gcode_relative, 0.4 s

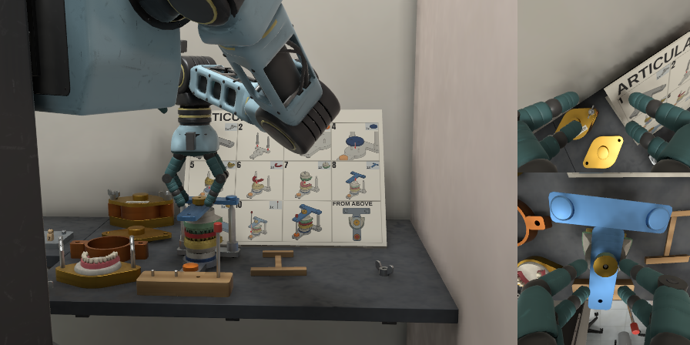R 349 103 134, -4 -3 -100, 60 -80 0, 35, tips 19 -26 131, 19 25 131, -19 25 131, -19 -25 131. L 512 320 270, 60 12 -79, 5 -99 -11, 49, tips 18 33 116, 19 -33 116, -19 -32 116, -19 32 116. Base. Camera -428 -743 398, 73 65 -19, 66 -75 -1

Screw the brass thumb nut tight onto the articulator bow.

T1 G91 G1 X5.7 Y-4.7 Z1.2 A0.0 B0.1 C22.8 S36.4
T1 M100 (thumb) 0.0 -1.5 1.0
T1 M100 (index) 0.0 2.3 0.5
T1 M100 (middle) 0.0 1.5 0.5
T1 M100 (ring) 0.0 -1.9 0.5
T2 G91 G1 X0.0 Y0.0 Z0.0 A0.0 B0.0 C0.0 S49.3
